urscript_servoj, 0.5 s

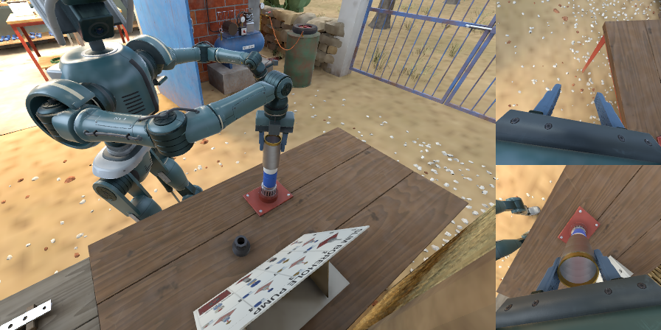R joints 93 9 -83 57 -92 98 -48, 574 -57 262, 0 -1 -100, 100 9 0, 58. L joints 57 70 -57 100 -124 74 53, 533 440 196, 47 20 -86, 40 -91 1, 64. Torso joints 440. Base. Camera 603 -638 725, -14 71 -69, 98 18 -1
servoj([1.6203, 0.1654, -1.4571, 0.9924, -1.6011, 1.7075, -0.8343]) # right
rq_move(121) # right
servoj([1.0000, 1.2201, -0.9892, 1.7404, -2.1580, 1.2969, 0.9198]) # left
rq_move(107) # left
set_torso([0.440])
set_base([0.000, 0.000, 0.0000])

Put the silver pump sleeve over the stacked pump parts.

servoj([1.5910, 0.1701, -1.4696, 1.0029, -1.6150, 1.6765, -0.8298]) # right
rq_move(145) # right
servoj([0.9997, 1.2208, -0.9891, 1.7413, -2.1580, 1.2967, 0.9202]) # left
set_base([0.000, 0.000, 0.0002])
